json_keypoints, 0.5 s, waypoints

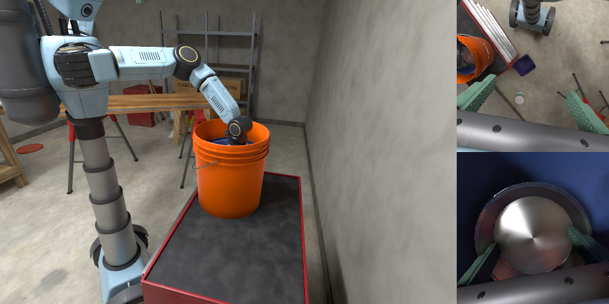R 460 -367 142, -3 20 -98, 99 11 0, 106. L 290 80 759, 0 0 -100, 0 100 0, 110. Camera 26 -1038 628, 47 76 -45, 86 -52 3
{"right": {"points": [463.4, -390.3, 259.8, 397.5, -374.1, 142.5, 522.8, -359.7, 141.9]}, "left": {"points": [289.9, 80.2, 878.9, 289.9, 145.0, 758.8, 290.0, 15.0, 758.9]}}

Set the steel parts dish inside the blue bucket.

{"right": {"points": [463.3, -390.8, 177.6, 395.8, -374.8, 60.1, 524.9, -360.0, 59.8]}, "left": {"points": [289.5, 80.0, 878.9, 289.5, 144.9, 758.9, 289.5, 14.9, 759.0]}}
